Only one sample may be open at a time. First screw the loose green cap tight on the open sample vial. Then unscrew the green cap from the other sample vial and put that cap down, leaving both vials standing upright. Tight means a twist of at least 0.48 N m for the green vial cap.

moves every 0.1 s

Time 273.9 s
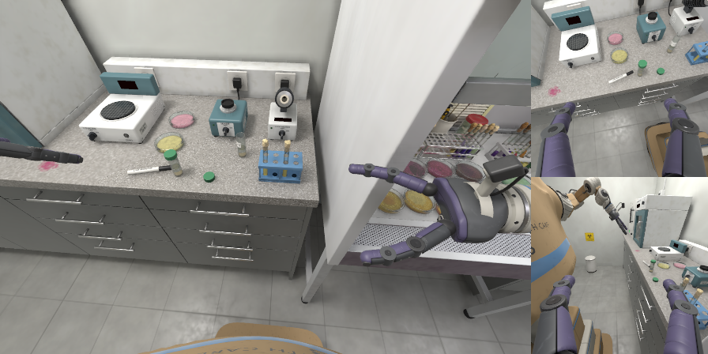C548 R533566295403519515515501599126t500426646i500574647e632570241 L397567326511576564597506477126t500575646i500426647e356524241

R500499499 L500499499
R500502499 L500501499
R501508499e501508500 L500508498e501505498
R501517498e501516500 L500517498e501511496
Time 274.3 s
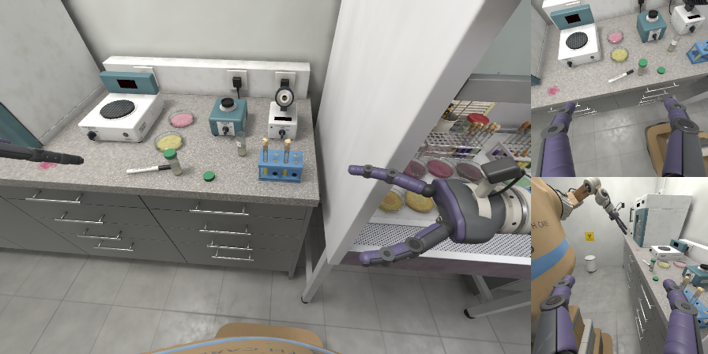C548 R533567295403519515515502599126t500426646i500574647e633568241 L396568326511577563597506477126t500575646i500426647e357522241

R500523498e501521500 L501523498e501516496
R500525499e501521499 L500525499e501517497
R501522499e501520500 L500522499e501517497
R501518499e501519501 L501517499e501517498
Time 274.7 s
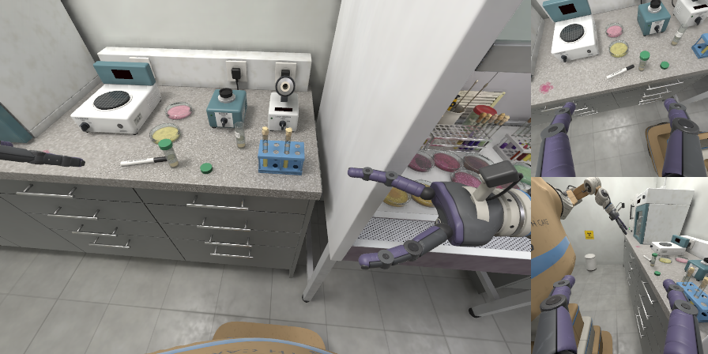C548 R533568295403519515515502599126t500426646i500574647e633568240 L396569326511577563597506477126t500575646i500426647e357520239

R500510498e501515502 L500510498e501513499
Re501506502 Le501505499
hold
hold
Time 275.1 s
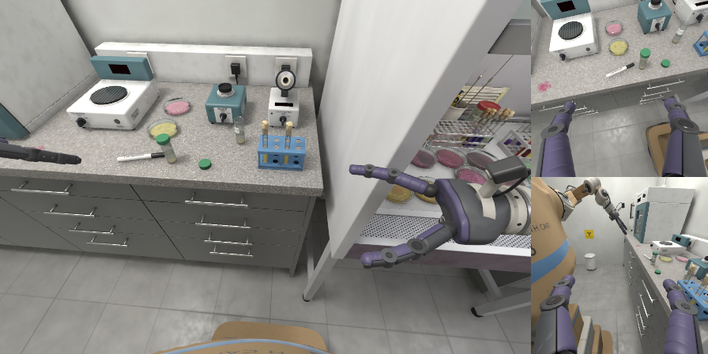C548 R533566294403519515515501599126t500426646i500574647e633568240 L396567325511577564597506477126t500575646i500426647e358519238

L501499499
hold
L501499499
L503501502500500498500
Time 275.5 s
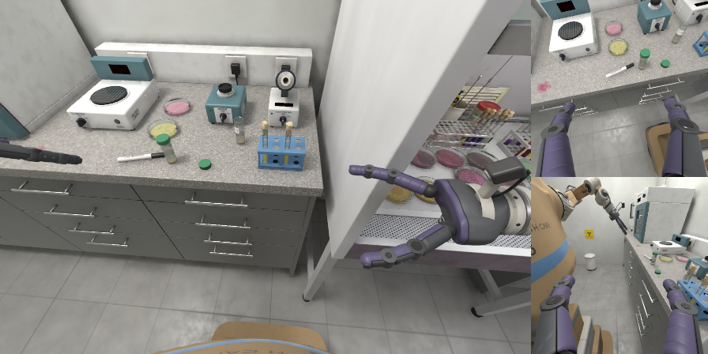C548 R533566294403519515515502599126t500426646i500574647e633568240 L397567326511576564597506477126t500575646i500426647e357520238

L507503506501499494500e497512507
L512505512501498489500e496520513
L518506519501498485500e496526520
L526508524501499483500e497530527
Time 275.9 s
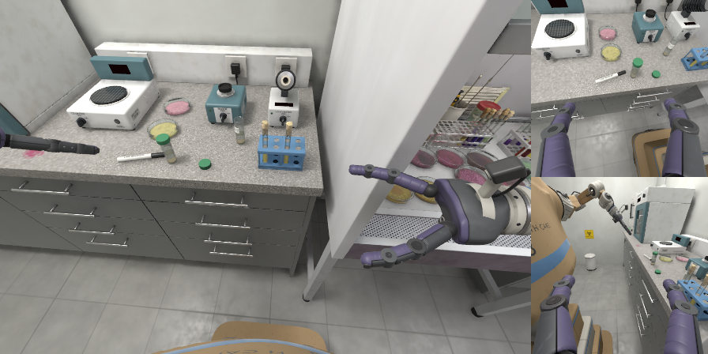C548 R533566295403519515515502599126t500426646i500574647e633568240 L403570332523573564597489479126t500575646i500426647e356527244

L536509529500500481500e501532535
R501499499e500500500 L546509532499501481500e506529544
L556508534498502482500e512525554
L565504535498504486500e520516560
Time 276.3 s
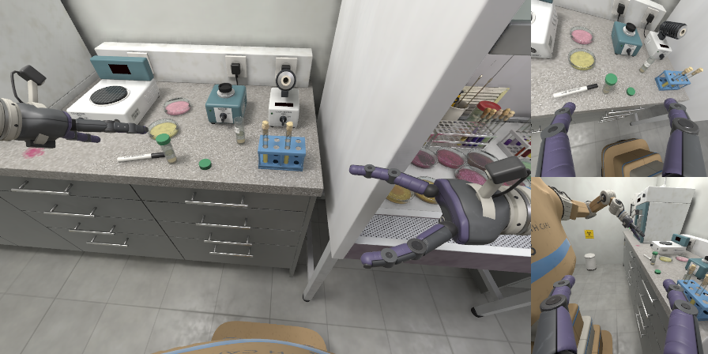C548 R533566294403520515515502599126t500426646i500574647e634568240 L424574346542566562590463478126t500575646i500426647e359539261

L571503533497506490500e527506562
L573500530498506496500e535494563
L570499525499506501500e541483559
Re500500501 L566497523501505506500e547472553
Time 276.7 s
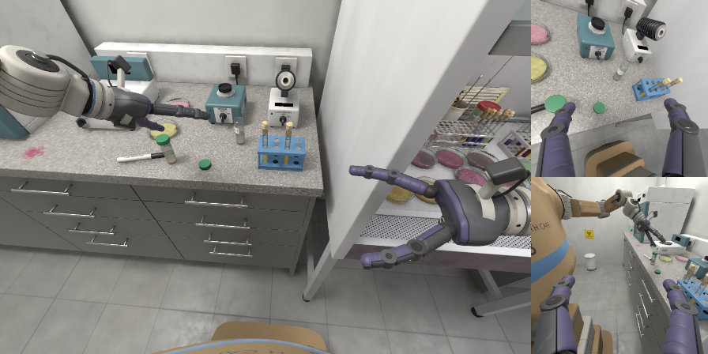C548 R533566294403519515515502599126t500426646i500574647e633568239 L454575358551567555586458471126t500575646i500426647e372538287

L556495522504503510500e549465544
L544492521507501513500e550460534
L531489521509499515500e548457523
L520485521511498515500e545457514
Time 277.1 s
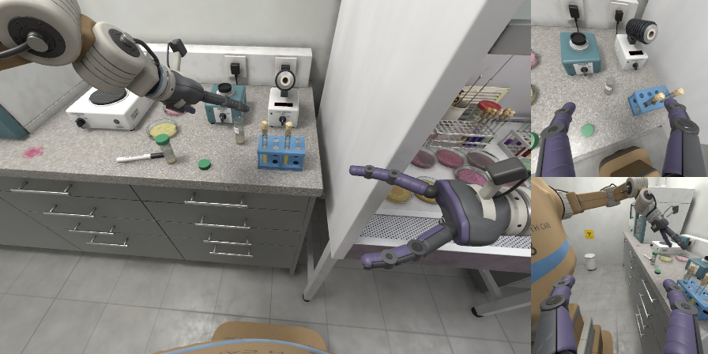C548 R533566294403519515515502599126t500426646i500574647e633568239 L470572368538570561592479467126t500575646i500426647e392522301

L511482521512497514500e540462507
L505482518511497512500e532470502
L501484514509497509500e525478500
L499487510507498506500e517485499
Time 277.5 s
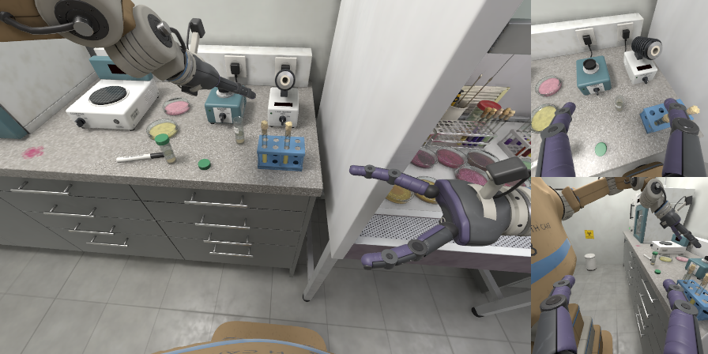C548 R533566294403519515515502599126t500426646i500574647e633568239 L472566376525565571595498469126t500575646i500426647e406508303

L498492505
L498496501501499501500
hold
hold
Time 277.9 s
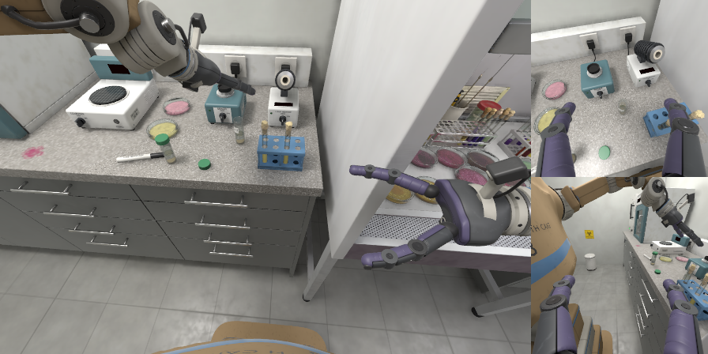C548 R533566294403519515515502599126t500426646i500574647e633568239 L472564377523564573595500469126t500575646i500426647e408506302

hold
hold
L499499498
L498498497
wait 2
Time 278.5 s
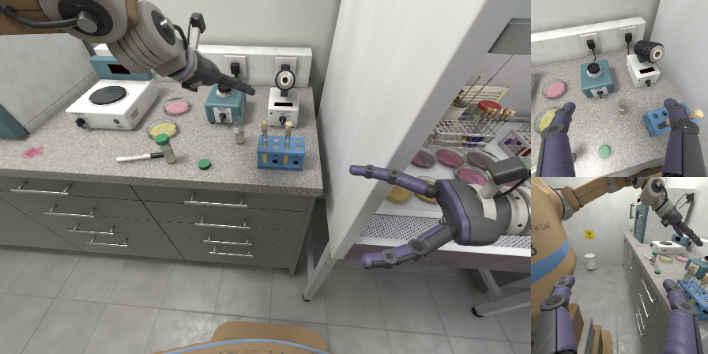C548 R533566294403519515515502599126t500426646i500574647e633568239 L472564376523564573595500469126t500575646i500426647e408506302

hold
R494502499t500509500i500491500 L499504500t500491500i500510500
R487505500500501500500t500512500i500488500 L500509501t500488500i500512500
R475511501t500511500i500489500 L500512502t500489500i500511500
R465516502500502500500t500508499i500490499 L500514503t500492500i500511500
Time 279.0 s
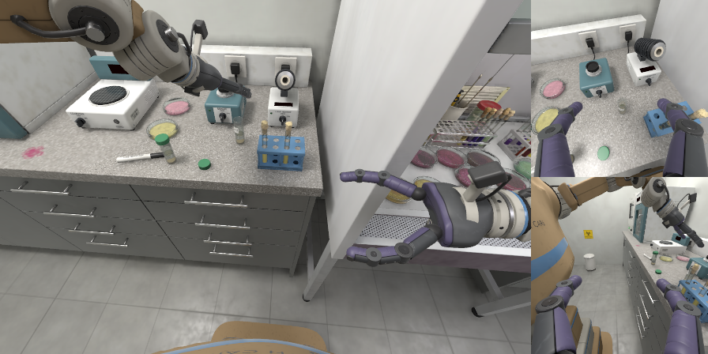C548 R528569295403519515516502599109t500437646i500562647e630572243 L473567377523565573595500469109t500563646i500438647e408508303

R455521503500503499500t500506500i500489500 L500516503t500494500i500511500
R451523504500503499500t500505500i500489500 L500515503t500495500i500511500
R450524506501503499500t500506500i500488500 L499515502t500494500i500511500
R451525510501505499500t500507500i500489500 L500515502t500493500i500511500
